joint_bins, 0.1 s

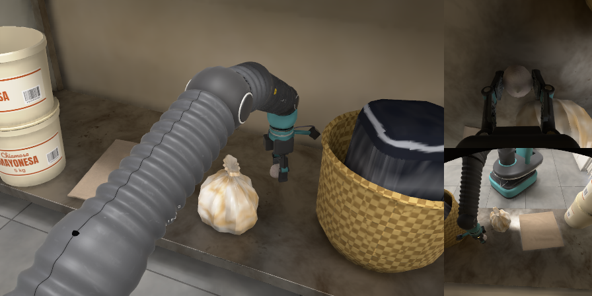R joints -38 67 52 -6 57 56, 683 455 219, 11 -2 -99, -26 -96 -1, 47. Torso joints 20. Camera 156 -227 870, 36 74 -57, 91 -41 5

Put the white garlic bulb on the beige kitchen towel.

122 125 134 128 125 122 101 128
